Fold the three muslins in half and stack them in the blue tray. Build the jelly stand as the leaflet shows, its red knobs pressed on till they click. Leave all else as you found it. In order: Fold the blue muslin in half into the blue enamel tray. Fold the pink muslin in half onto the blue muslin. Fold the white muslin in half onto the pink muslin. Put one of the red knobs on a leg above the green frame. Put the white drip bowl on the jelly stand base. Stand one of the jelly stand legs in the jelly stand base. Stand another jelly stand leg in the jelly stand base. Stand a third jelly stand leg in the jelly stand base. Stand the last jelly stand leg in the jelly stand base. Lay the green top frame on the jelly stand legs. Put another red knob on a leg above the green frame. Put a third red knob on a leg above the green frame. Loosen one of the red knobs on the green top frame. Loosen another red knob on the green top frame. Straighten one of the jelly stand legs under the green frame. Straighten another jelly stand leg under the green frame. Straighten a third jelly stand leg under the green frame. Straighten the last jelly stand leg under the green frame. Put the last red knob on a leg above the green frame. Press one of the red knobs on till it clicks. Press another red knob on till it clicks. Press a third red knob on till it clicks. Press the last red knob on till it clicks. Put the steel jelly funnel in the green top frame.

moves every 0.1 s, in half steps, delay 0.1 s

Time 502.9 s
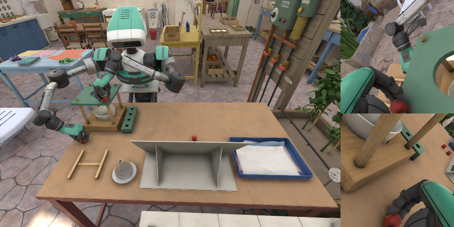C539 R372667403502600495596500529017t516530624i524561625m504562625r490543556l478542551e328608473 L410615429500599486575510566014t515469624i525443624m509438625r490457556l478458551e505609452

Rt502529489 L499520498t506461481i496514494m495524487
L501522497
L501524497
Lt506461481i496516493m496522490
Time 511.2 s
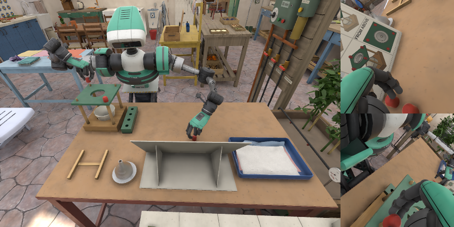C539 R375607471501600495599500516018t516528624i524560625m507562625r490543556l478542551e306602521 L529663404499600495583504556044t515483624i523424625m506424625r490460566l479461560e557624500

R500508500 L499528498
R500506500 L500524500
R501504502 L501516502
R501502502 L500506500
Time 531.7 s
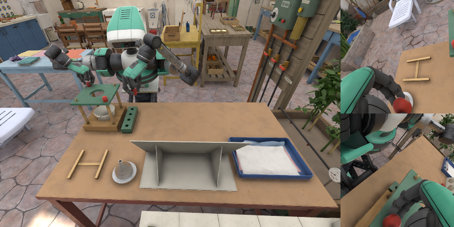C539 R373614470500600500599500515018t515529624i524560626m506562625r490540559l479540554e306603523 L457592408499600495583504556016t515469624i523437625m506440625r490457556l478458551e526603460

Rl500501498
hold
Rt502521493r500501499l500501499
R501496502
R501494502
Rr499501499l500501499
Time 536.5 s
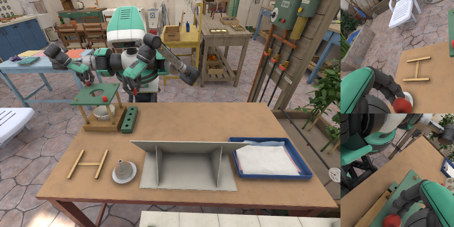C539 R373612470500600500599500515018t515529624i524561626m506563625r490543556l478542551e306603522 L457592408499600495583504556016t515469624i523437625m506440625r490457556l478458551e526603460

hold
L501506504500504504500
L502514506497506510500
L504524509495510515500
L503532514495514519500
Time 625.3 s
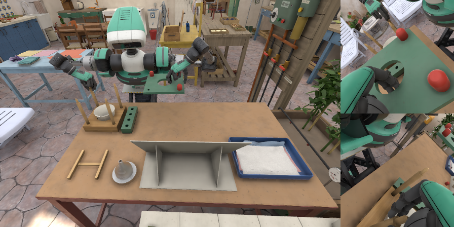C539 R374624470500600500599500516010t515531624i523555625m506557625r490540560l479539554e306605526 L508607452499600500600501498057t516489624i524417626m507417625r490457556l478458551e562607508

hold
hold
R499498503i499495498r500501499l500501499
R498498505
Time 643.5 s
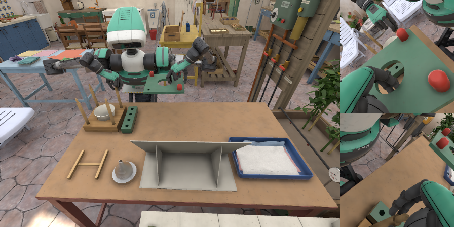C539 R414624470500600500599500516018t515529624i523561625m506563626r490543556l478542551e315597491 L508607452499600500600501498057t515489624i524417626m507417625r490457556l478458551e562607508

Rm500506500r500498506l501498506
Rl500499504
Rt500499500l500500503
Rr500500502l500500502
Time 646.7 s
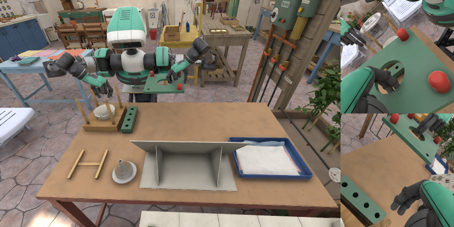C539 R412611429500600500599500516032t515523624i524570626m506570626r490540566l479539559e330592473 L508607452499600500600501498057t515489624i523417626m506417624r490457556l478458551e562606509

R500496500
hold
R499498503
R499500503
hold
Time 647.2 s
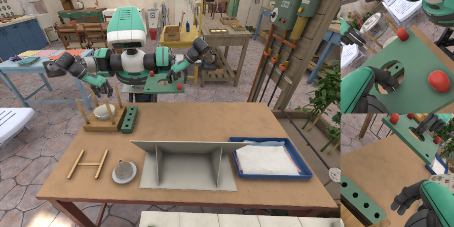C539 R412610430500600500599500516032t515523624i524570626m506570626r490540566l479539559e330592473 L508607452499600500600501498057t515489624i523417626m506417624r490457556l478458551e562606509

hold
R500506500t500502500i500498500m500498500
R502512499t501507499i500496499m500496499r500500499l500500499
R502522499t500502500i500498500m500498500r501500500l500499500
R501528502r500500501
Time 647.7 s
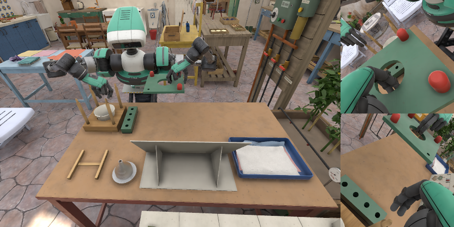C539 R412613429500600500599500516025t515528624i524567625m506567625r490540565l479539559e329593473 L508607452499600500600501498057t515489624i523417626m506417624r490457556l478458551e562606509

R501532502m500501500r500500501l500500501
R501532502
R500532500e493508505
R500530500e495504504
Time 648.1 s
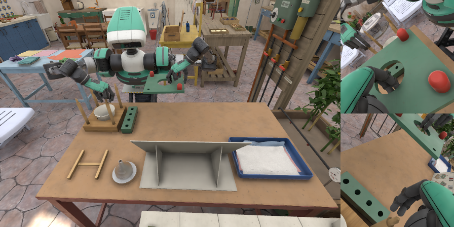C539 R412620429500600500599500516027t515526624i524568626m506568625r490540566l479539560e328596474 L508607452499600500600501498057t515489624i523417626m506417624r490457556l478458551e562607509

R499526503
R499518503
hold
R500502500
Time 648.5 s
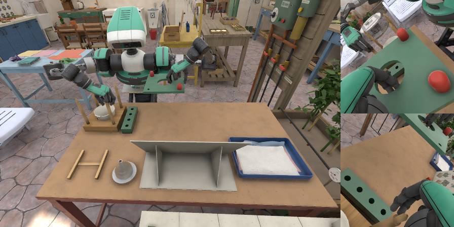C539 R412624429500600500599500516027t515526624i524568626m506568625r490540566l479539560e327597474 L508607452499600500600501498057t515489624i523417626m506417624r490457556l478458551e562606509

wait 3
Rt500504500i500495500m500495500
hold
Rt500504500i500494500m500495500
Rt500504500i500494500m500495500
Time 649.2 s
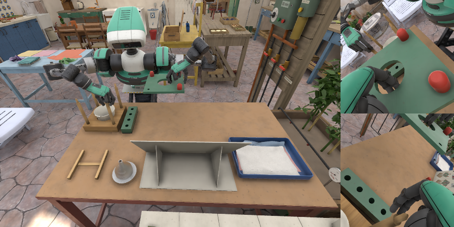C539 R412624429500600500599500516021t515529624i524564626m506565625r490540566l479539560e327597474 L508607452499600500600501498057t515489624i523417626m506417624r490457556l478458551e562606509

Ri500494500m500495500
Rt500504500i500494500m500495500
Rt500499500i500497500m500495500
Rt500505499i499497499m500498499r500500499l500500499
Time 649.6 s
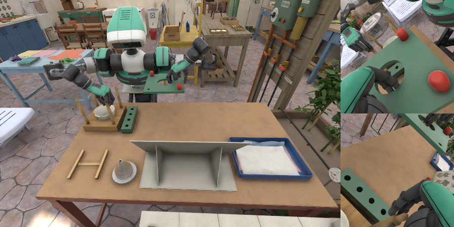C539 R412624429500600500599500516012t515531625i524558626m506559626r490540566l479539560e327597474 L508607452499600500600501498057t515489624i523417626m506417624r490457556l478458551e562606509

Rt501513496i499494497m500496497r500500497l500500497
Rt502519494i498492497m499494496l501500497
Rt502517494r500500497
Rt502517495i498491497m500492497r500500497l501501497
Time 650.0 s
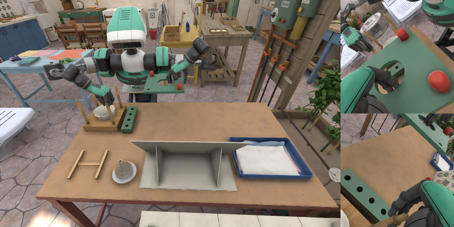C539 R412624429500600500599500516010t515533624i524557626m506559625r490540564l479539557e327597474 L508607452499600500600501498057t515489624i523417626m506417624r490457556l478458551e562606509

Rr500500497
Rr500500497l500500498
Rr500500497l500500498
hold
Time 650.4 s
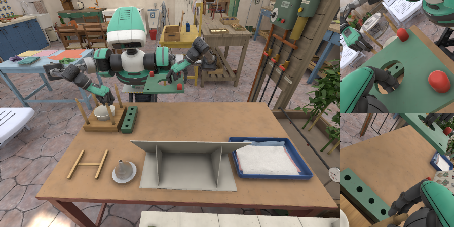C539 R412624429500600500599500516010t515533624i524557626m507558625r490540560l479540554e327597474 L508607452499600500600501498057t515489624i523417626m506417624r490457556l478458551e562606509

Rr500501497l500501498
hold
R500500500
R499500498r499501499l500501499
hold
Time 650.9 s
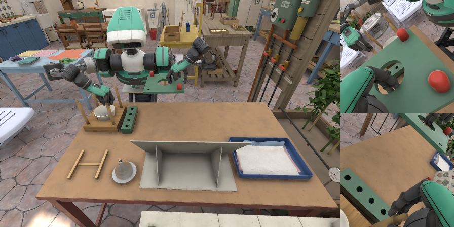C539 R412624429500600500599500516010t515533624i524557626m507558625r490541557l479541552e327597474 L508607452499600500600501498057t515489624i523417626m506417624r490457556l478458551e562606509

hold
Rr500502499
hold
hold
Lt505456488m500523493
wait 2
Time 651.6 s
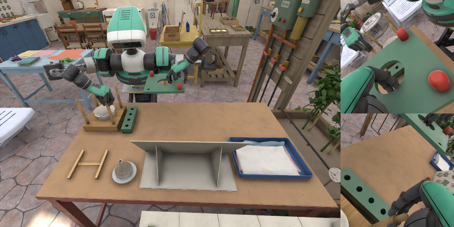C539 R412624429500600500599500516010t515533624i524557626m507558625r490543556l478542551e328597474 L508607452499600500600501498057t516489624i524417626m507417624r490457556l478458551e562606509

hold
hold
R500498500
R500496500
hold
R500496500
hold
hold
R498498501
R499502503
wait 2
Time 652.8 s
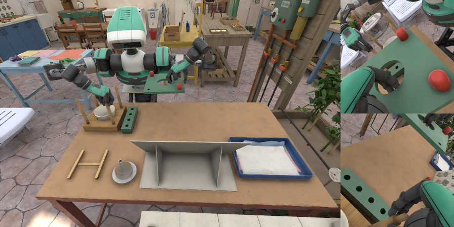C539 R412624429500600500599500516010t515533624i524557626m507558625r490543556l478542551e328597474 L508607452499600500600501498057t516489624i524417626m507417624r490457556l478458551e562606509

hold
R500500500
Rt501513496i499494498m499494498
Rt500504499i500498499m500498499 Lt502456487
Rt500499500i500501500m500501500
Rt500499500m500501500
Rt500498500i499502500m500502500
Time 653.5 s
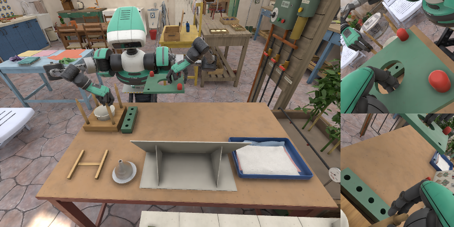C539 R412624429500600500599500516012t515532625i524558626m507560625r490543556l478542551e328597474 L508607452499600500600501498057t515489624i524417626m507417624r490457556l478458551e562606509

Rt500498500i500502500m500502500
Rt500495500i500507500m500506500r500499501l500499501
Rt500492500i500511500m500510500r500499502l500499504
Rt500494500m500508500r500498506l500499503
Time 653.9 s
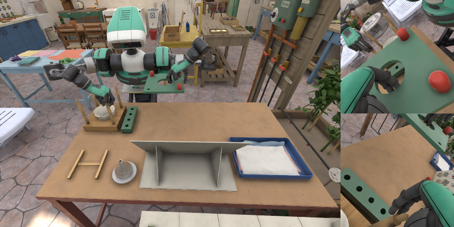C539 R412624429500600500599500516025t515526625i524566626m507566625r490542557l478541552e328597474 L508607452499600500600501498057t515489624i524417626m507417624r490457556l478458551e562606509

Rr500499504l501499505
Rr500499506l501499504
Rr500499505l501499504
Rr500499503 Lt504456487
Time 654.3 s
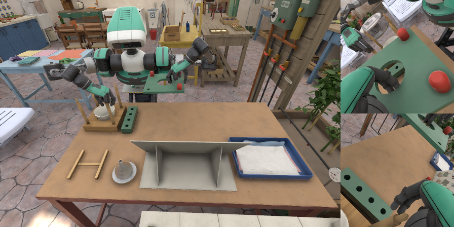C539 R412624429500600500599500516033t515523625i524571626m507570625r490541564l479539558e328597474 L508607452499600500600501498057t515489624i524417626m507417624r490457556l478458551e562606509

Rr500500502
Rl500500501
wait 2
R500488500
R500474500
R501456502
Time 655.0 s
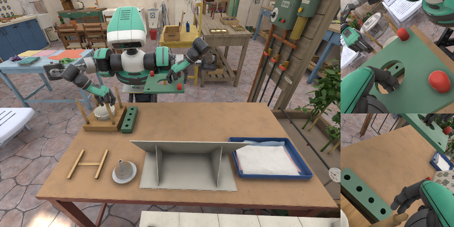C539 R412622429500600500599500516033t515523625i524571626m507570625r490540566l479539560e328596474 L508607452499600500600501498057t515489624i524417626m507417624r490457556l478458551e562606509

R496446501
R477440502
R456444502e488480518
R435458504
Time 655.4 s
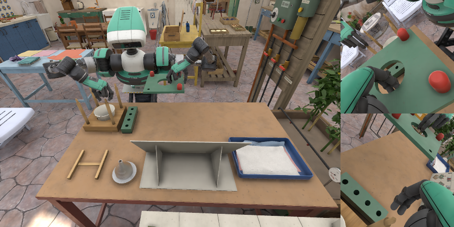C539 R410612429500600500599500516033t515523625i524571626m507570625r490540566l479539560e328593475 L508607452499600500600501498057t515489624i524417626m507417624r490457556l478458551e562606509

R424476503 Lt505456487m498523493
R418488504
R415496503
R416500504
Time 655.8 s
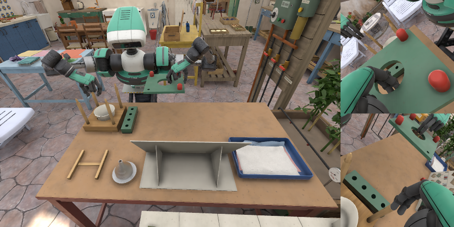C539 R397607429500600499599500516033t515523625i524571626m507570625r490540566l479539560e323593480 L508607452499600500600501498057t516489624i523417626m506417624r490457556l478458551e562606509

R420506505e474508533
R427510505e475506535
R435512504
R451514502 Lt502456487
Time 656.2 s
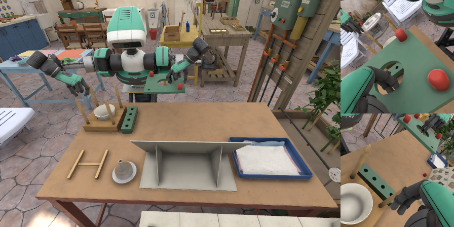C539 R379609430500600499599500516033t515523625i524571626m507570625r490540566l479539560e317596488 L508607452499600500600501498057t517489624i523417626m506417624r490457556l478458551e562607509

R467510502
R484506502
hold
hold
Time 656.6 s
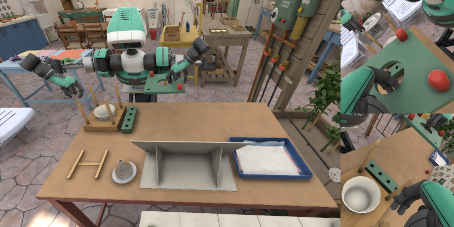C539 R373611430500600499599500516033t515523625i524571626m507570625r490540566l479539560e315597490 L508607452499600500600501498057t516489624i523417626m506417624r490457556l478458551e562607509

hold
R498506501502500499500t500503499i500497499m500498499
R497512499t500509499i500494499m499496499r500500498l500500499
R497522499t500503500i500498500m500499500r500499500l501500500
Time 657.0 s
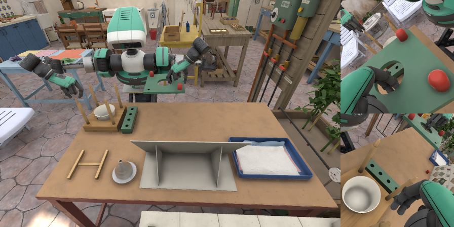C539 R373611430500600500599500516030t515524624i524569625m507569625r490540566l479539560e315598490 L508607452499600500600501498057t516489624i523417626m506417624r490457556l478458551e562607509

R497528499t501508498i499496499m500497499r500500499l500500498
R498532501t500497500i500502500m500501500r500500501l500500501
R500532500t500496501m500501501l500500501
R500532500
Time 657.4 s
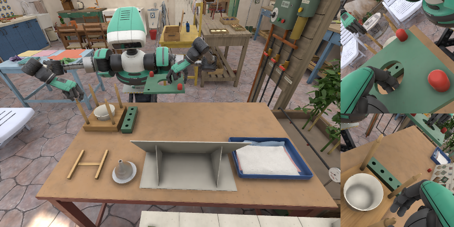C539 R372617430500600500599500516023t515529623i523567625m506568624r490540565l478539559e315600492 L508607452499600500600501498057t516489624i523417626m506417624r490457556l478458551e562607509

R500530500
R499524503
R501518502 Lt502456487m500523493
R501510502
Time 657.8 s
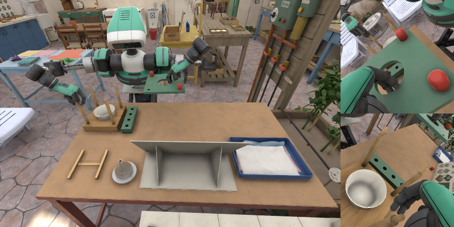C539 R372622430500600500599500516029t515525625i524568625m506569626r490540566l479539560e314601493 L508607452499600500600501498057t516489624i523417626m506417624r490457556l478458551e562607509

hold
hold
hold
Rt500506500i500496501m500494500
hold
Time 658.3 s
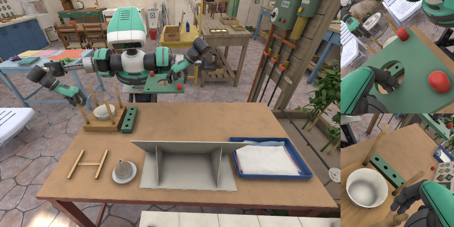C539 R372624430500600500599500516028t515525625i524568625m506569626r490540566l479539560e314601493 L508607452499600500600501498057t514489624i523417626m506417624r490457556l478458551e562607509

Rt500506500i500495500m500494500
Rt500505500i500493500m500494500
Rt500505500i500493500m500494500
Rt500500499i500493500m500494500
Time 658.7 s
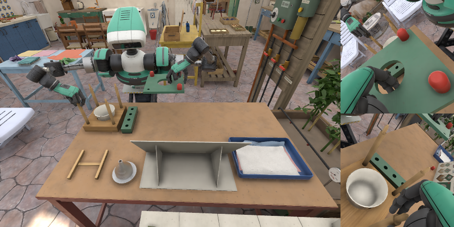C539 R372624430500600500599500516014t515532625i524561626m506560626r490540566l479539560e314601493 L508607452499600500600501498057t514489624i523417626m506417624r490457556l478458551e562607509

Rt500502499i500496499m500498499
R498500501t500510497i499496498m500496497r500500499l500500499
Rt501518495i499495498m499495497r500500497l501500497
Rt502521493i498492497m499492496
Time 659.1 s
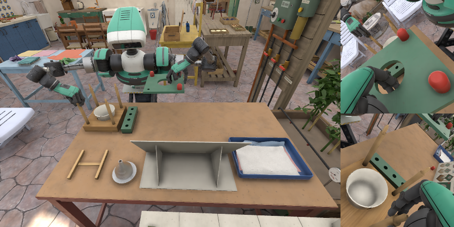C539 R372624430500600500599500516011t515532625i524558626m507558625r490540565l478539559e314602493 L508607452499600500600501498057t514489624i523417626m506417624r490457556l478458551e562607509

Rr500500497l501501497
Rt502518494r500500497l501500497
Rt502515495m500492497r500500497l500500498
Rt501512496i499493497m500494497r500500497l500500498
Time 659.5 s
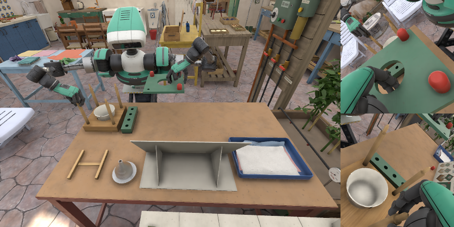C539 R372624430500600500599500516010t515534624i524558626m506558625r490540561l479539555e314602493 L508607452499600500600501498057t514489624i523417626m506417624r490457556l478458551e562607509

Rr500500497l500500498
Rl500501498
Rm500494498r500501498l500501498
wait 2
R501498502i498494498r499501499l500501499 Lt504456488
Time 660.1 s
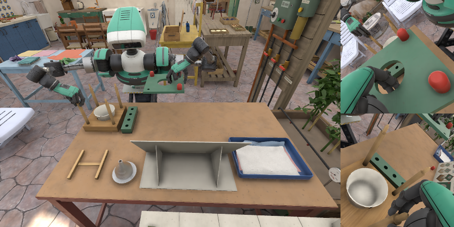C539 R372624430500600500599500516010t515534624i524558625m506559626r490542556l478541551e314602493 L508607452499600500600501498057t514489624i523417626m506417624r490457556l478458551e562607509

hold
hold
Rt502513496r500502499
hold
hold
R499496503
R500496504
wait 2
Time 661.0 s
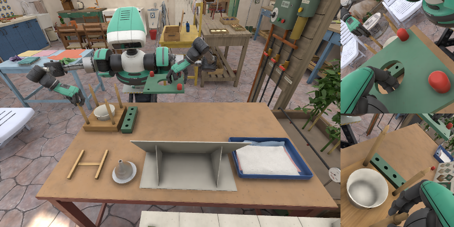C539 R372624430500600500599500516010t515534624i524558625m506559626r490543556l478541551e313602493 L508607452499600500600501498057t514489624i523417626m506417624r490457556l478458551e562607509

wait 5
R501494502
hold
R501492502
hold
R501492502t502514496i498493498m500493497
Rt502516495i498492497m500492496 Lt505456487
Rt502517495i498491497m500491496
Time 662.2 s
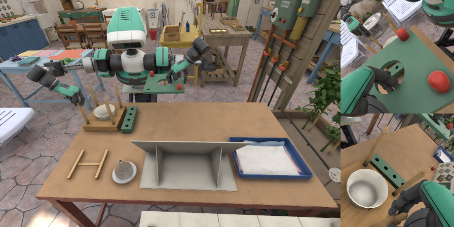C539 R372623430500600500599500516010t515534624i524559626m506559626r490543556l478541551e314601493 L508607452499600500600501498057t515489624i523417626m506417624r490457556l478458551e562607509

Rt502518494i498490497m499490495
hold
hold
R501498502
R500500500
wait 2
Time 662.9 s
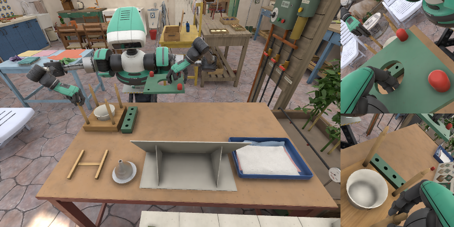C539 R372623430500600500599500516010t515534625i524558626m506558625r490543556l478541551e314601493 L508607452499600500600501498057t516489624i523417626m506417624r490457556l478458551e562607509

R499500503t501512496i499493497m500494497
hold
Rt501510497i499495498m500495498
Rt500504499i499498500m500498499
Rt501500500i500501500m500501500
Rt500499500i500501500m500501500
Rt500499500i500502500m500502500
Rt500498500i499502500m500502500
Rt500495500i499506500m500506500r500499501l500499501
Rt500491500i500510500m500510500r500500503l501498503
Rt500493500m500508500r500499504l501498505
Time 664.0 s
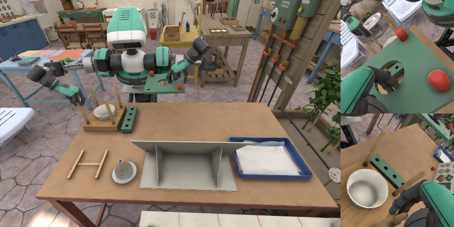C539 R372623431500600500599500516018t515530625i523563626m506563626r490543556l478541551e313602493 L508607452499600500600501498057t516489624i523417626m506417624r490457556l478458551e562607509

Rr500497505l500500504 Lt503456488m500522494
Ri500501500r500498505l500500502
Rr500499505l500500502
hold
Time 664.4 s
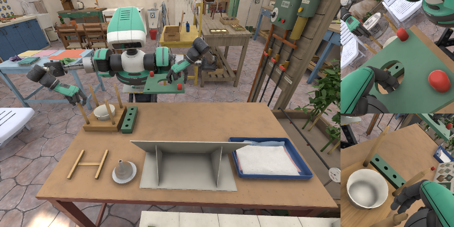C539 R372624431500600500599500516033t515523625i524571626m506571626r490540563l478540556e313602493 L508607452499600500600501498057t515489624i524417626m507417625r490457556l478458551e562607509

Rr500500502l500500502
Rr500500501
Rl501500502
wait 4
R500500500
hold
hold
R500500500
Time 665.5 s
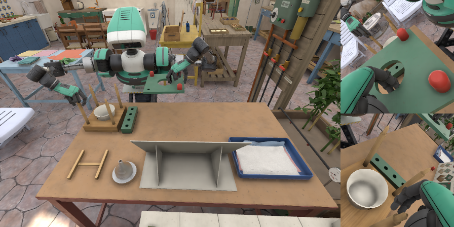C539 R372624430500600500599500516033t515523625i524571626m506571626r490540566l479539559e313602493 L508607452499600500600501498057t515489624i524417626m507417625r490457556l478458551e562607509

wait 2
R498494501 L489498500
R499488503 L478496500
R501478502 L465496498
R500472500e503486497 L454496498
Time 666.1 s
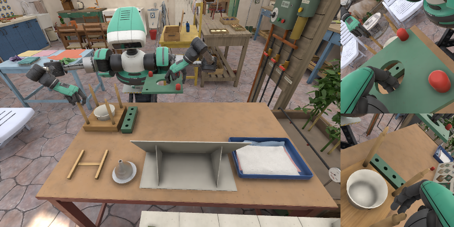C539 R372622431500600500599500516033t515523625i524571626m506571626r490540566l479539559e314601493 L504607451499600500600501498057t515489624i524417626m507417625r490457556l478458551e561608506

R500466500 L441498497
R500464500 L435498497
R500464500 L430498497
R500464500 L430498497
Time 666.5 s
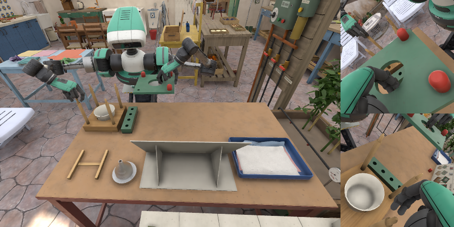C539 R372615430500600500599500516033t515523625i524571626m506571626r490540566l479539559e315598491 L492607451499600501600501498057t515489624i524417626m507417625r490457556l478458551e558611497

R500466500 L430496497499502503500
R500470500 L431496499
R499472503 L433498498
R497474503 L431498499
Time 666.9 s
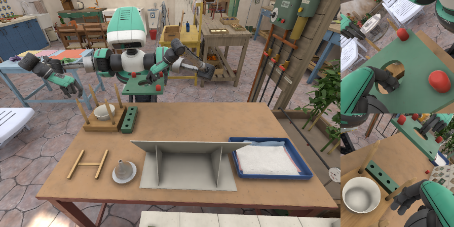C539 R372609430500600500599500516033t515523625i524571626m506571626r490540566l479539559e316597490 L478607450499600500600501497057t515489624i524417626m507417625r490457556l478458551e552613486

R495474504 L431498499
R493476505 L431496499e468494456
R491478505 L431498499
R490478508 L432498501
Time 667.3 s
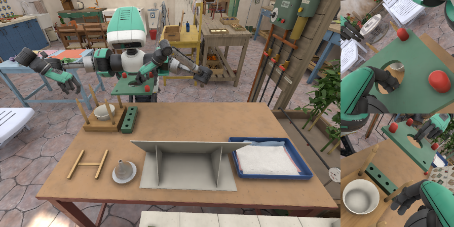C539 R371604431500600500599500516033t515523625i524571626m506571626r490540566l479539559e316595489 L464607450499600500600501497057t515489624i524417626m507417625r490457556l478458551e545612476

R487480511 L432498501
R485480512 L433496498501502502500
R485482510 L433496498
R485482510 L431498499
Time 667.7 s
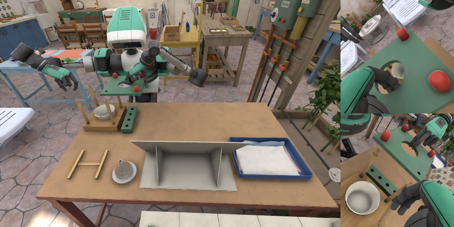C539 R368600433500600500599500516033t515523625i524571626m506571626r490540566l479539559e316594490 L450607450499600501600501496057t515489624i524417626m507417625r490457556l478458551e536611467

R485482512 L432500501
R485482512 L432498501
R485484512 L432498501e454486470
R487484511 L431498499e453484473
